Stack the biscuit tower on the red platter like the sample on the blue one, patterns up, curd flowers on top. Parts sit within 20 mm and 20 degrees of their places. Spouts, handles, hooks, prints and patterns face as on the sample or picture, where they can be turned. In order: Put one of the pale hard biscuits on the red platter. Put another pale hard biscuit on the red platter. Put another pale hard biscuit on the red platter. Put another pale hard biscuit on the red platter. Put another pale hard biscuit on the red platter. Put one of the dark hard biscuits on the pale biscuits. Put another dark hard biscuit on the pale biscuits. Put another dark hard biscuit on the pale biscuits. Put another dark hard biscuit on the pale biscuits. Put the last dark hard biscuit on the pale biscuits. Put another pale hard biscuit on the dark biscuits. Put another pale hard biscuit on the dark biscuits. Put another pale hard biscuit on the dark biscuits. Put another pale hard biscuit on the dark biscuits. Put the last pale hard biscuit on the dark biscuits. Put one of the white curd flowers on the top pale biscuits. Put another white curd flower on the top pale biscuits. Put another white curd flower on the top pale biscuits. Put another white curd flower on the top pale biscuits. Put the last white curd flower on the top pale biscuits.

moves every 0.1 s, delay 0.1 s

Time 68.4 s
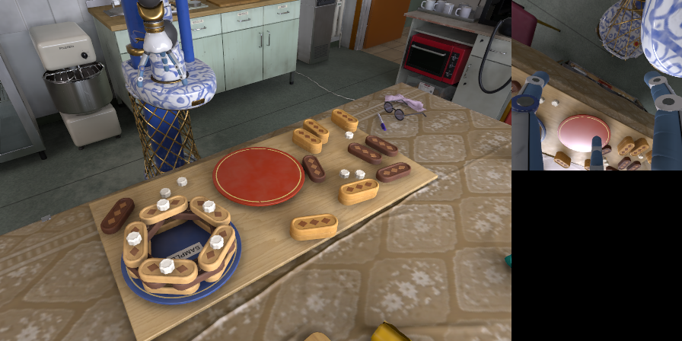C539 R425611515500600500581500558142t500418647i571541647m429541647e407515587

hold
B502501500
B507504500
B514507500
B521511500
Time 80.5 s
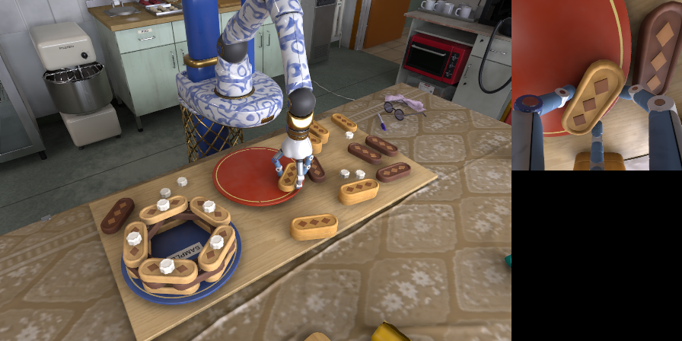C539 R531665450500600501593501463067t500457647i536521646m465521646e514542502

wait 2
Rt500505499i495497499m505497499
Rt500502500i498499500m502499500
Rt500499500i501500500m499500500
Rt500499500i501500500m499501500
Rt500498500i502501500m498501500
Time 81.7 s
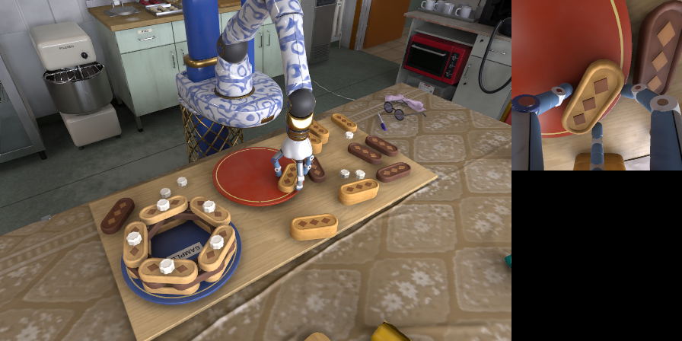C539 R531665451500600500593500463082t500450647i541525646m458525647e514542502

R501498500
R505488498500503499500i501500500
R511478496500506499500
R523477493500511500500
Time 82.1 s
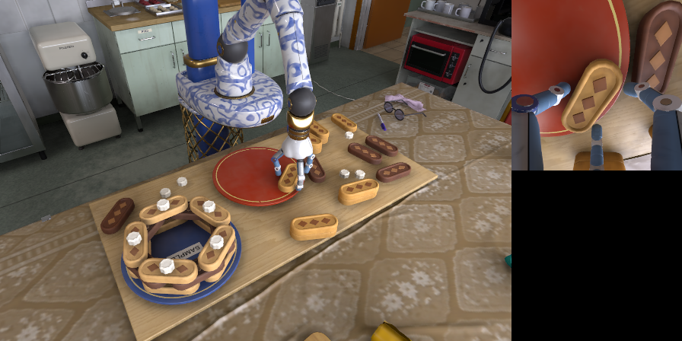C539 R533662450501600500592500461086t500449647i544526646m456525646e514541504

R533483489500516501500
R538489487500519501500
R539493487500520500500
R539494487500519499500
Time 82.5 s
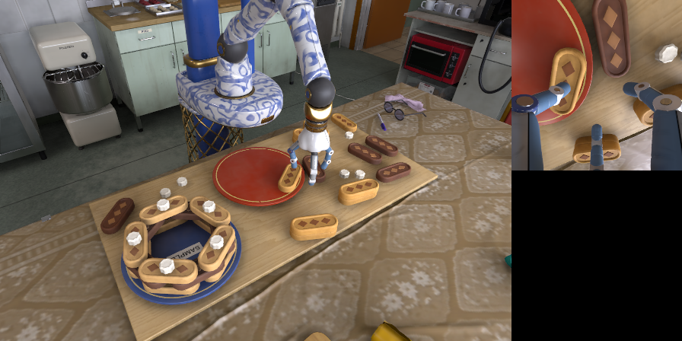C539 R546655446500600501580501440086t500449647i544525646m456525646e522545506

R539495487499519500500
R538496487499519500500
R538497487499519500500
R538498487500519499500
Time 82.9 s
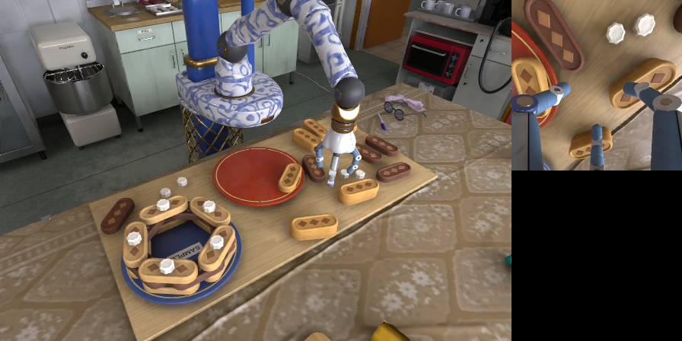C539 R563653441499600501560501420086t500449647i544525646m456525646e531555504

R538501488500519499500
R532507490499516499500
R524512492499512500500
R512509495
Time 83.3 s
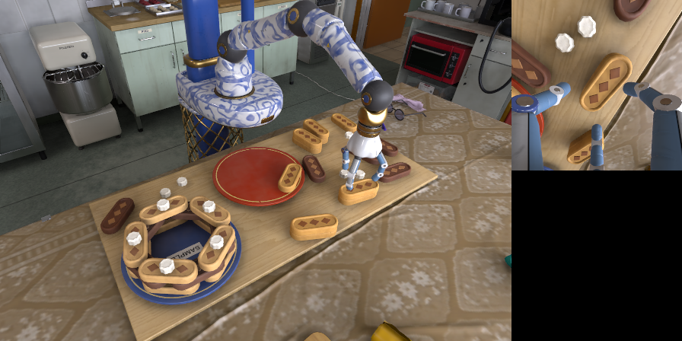C539 R577655436500600501539501408086t500449647i544525646m456525646e537568501

R504504498500502499500
hold
hold
R501506498499501500500
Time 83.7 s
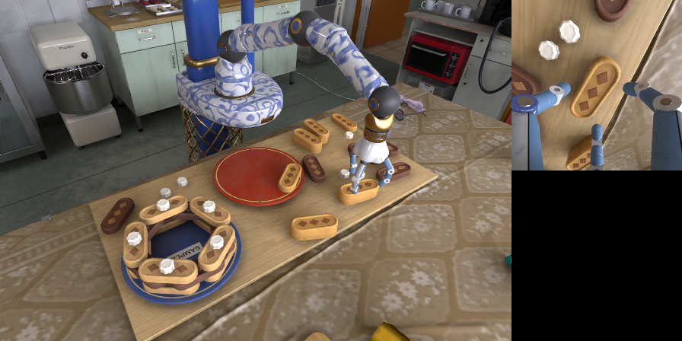C539 R579657436500600501535501406086t500449647i544525646m456525646e537569500

R502512497
R502517498500501500500
R501516499
R500513500
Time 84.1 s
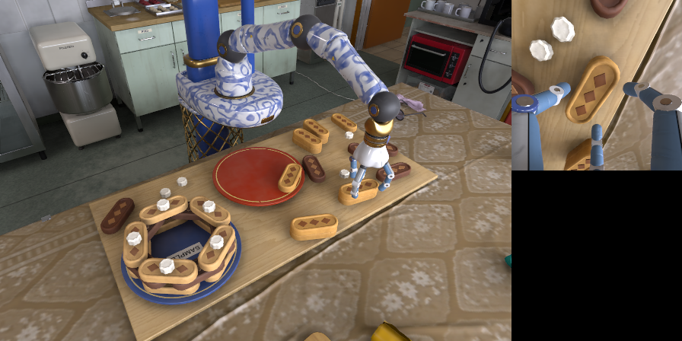C539 R580662435500600501534501406086t500449647i544525646m456525646e538574499

R500509500
hold
hold
hold
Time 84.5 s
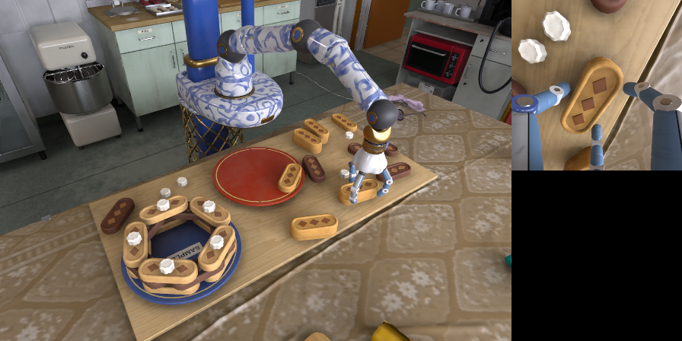C539 R580665435500600500534500406086t500449647i544525646m456525646e538575498

Rt500503500i497499500m502498500
Rt500508500i493496500m507496500
Rt500512500i489494500m510494500
Rt500501500i499499500m502499500
Rt500505499i494496499m506497499
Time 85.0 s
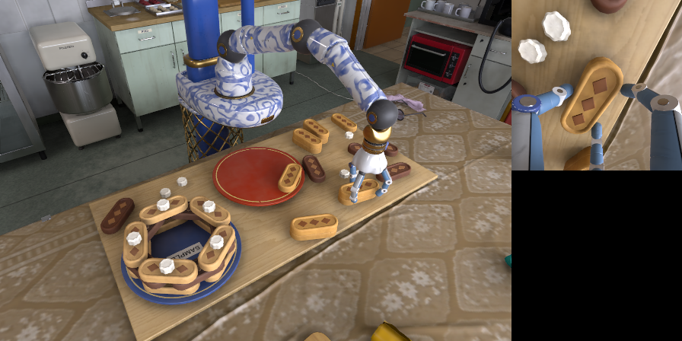C539 R580665435500600500534500406071t500457647i537522647m462522647e538575499

Rt500506499i493496499m507496499
R500498500i492495499m508495499
R498489500t500507499i493496499m507495499
R494479500500501500500t500507499i493495499m507495499
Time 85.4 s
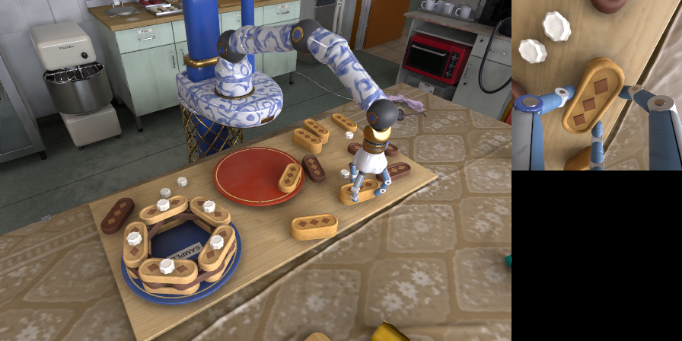C539 R580664435500600500534500406068t500457647i535521646m464521646e538574499

R480475500500503500500e494474508
R464476500500505500500i494495499e490466509
R453482499500507500500
R449488499500508500500
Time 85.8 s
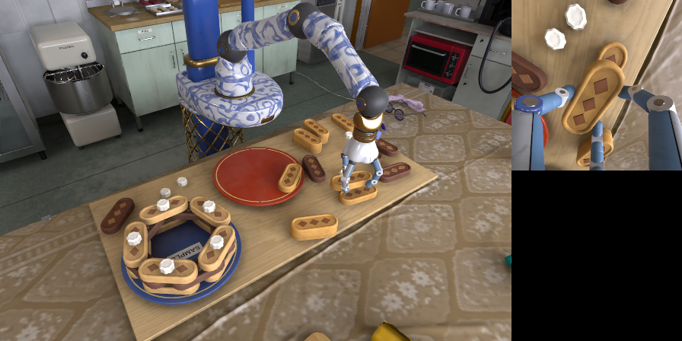C539 R567654434501600500528500404066t500457647i534521646m466521646e534561502

R448493499500508501500
R448494499500508501500i499495499m501495499
R447496498501508501500
R447496499501508500500m499494500
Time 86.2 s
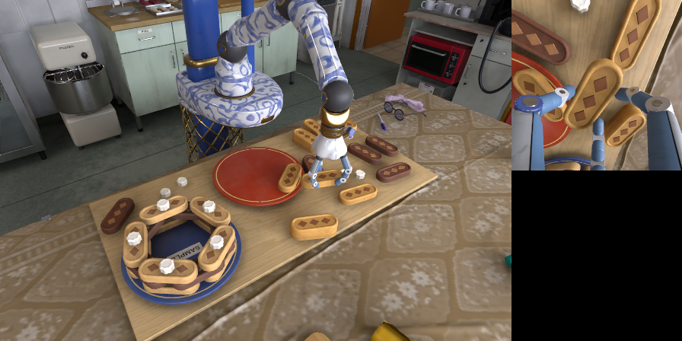C539 R545652433501600500516500401062t500457647i531520646m469520646e525551502

R447496499500508500500
R448495499500508501500i501495500m498494500
R448496499501508501500
R448498499501508501500i498496500m503497499
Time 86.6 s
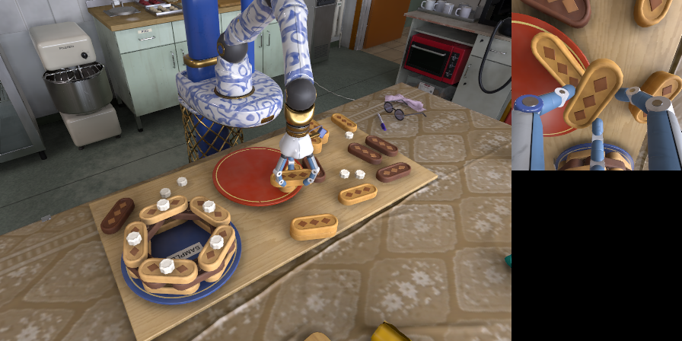C539 R523651432500600500504500400062t500457647i531520646m469519646e516545501

R448502499500508500500
R452508499500507500500
R466516499500505501500e492506490
R482521500e499510490
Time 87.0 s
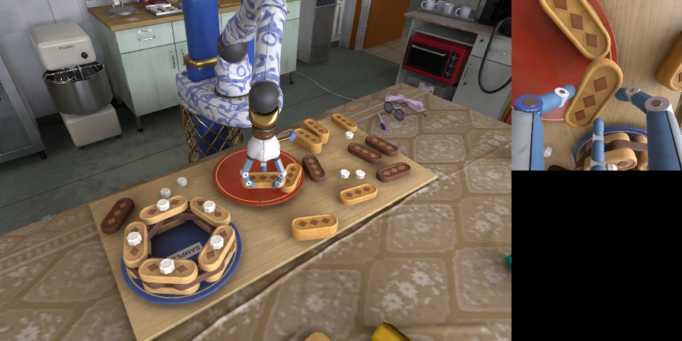C539 R504654432501600500495500400062t500457647i531520646m470520646e509544498

R494515500e501508493
R498505500500500500500e500503498
Ri497496499m501495499
hold
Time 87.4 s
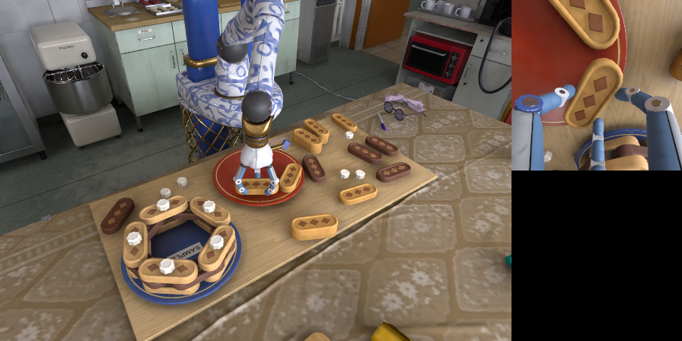C539 R502658432500600500494500400062t500457647i531520646m470520646e509546496

hold
hold
R501502498504500502500i498496499m502497499
R502505497507500504500
